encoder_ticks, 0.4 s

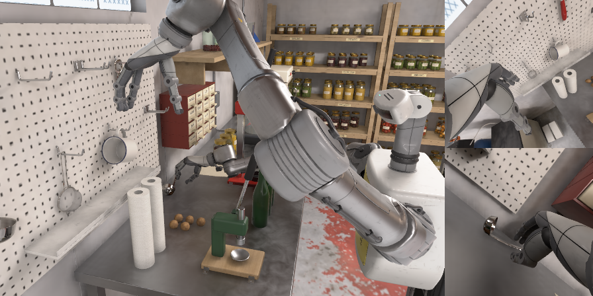R joints 51 63 -59 81 28 -17 55, 843 -391 46, 50 11 -86, 84 18 51, 28, tips 15 28 134, 25 73 135, 6 73 135, -11 73 131. L joints 125 70 -73 86 99 -97 45, 618 274 547, 0 0 -100, -100 0 0, 104, tips 9 10 133, 25 -112 135, 6 -113 135, -11 -113 131. Torso joints 683. Camera 280 914 710, 26 -90 -34, -96 -28 1
2624,2764,1374,2966,2367,1854,2677,28,15,28,134,25,73,135,6,73,135,-11,73,131,3476,2842,1217,3023,3170,945,2563,104,9,10,133,25,-112,135,6,-113,135,-11,-113,131,683

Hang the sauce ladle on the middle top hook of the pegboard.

2639,2757,1358,2945,2384,1856,2669,28,15,28,134,25,72,135,6,73,135,-11,73,131,3476,2842,1217,3023,3170,945,2563,104,9,10,133,25,-112,135,7,-113,135,-11,-113,131,683
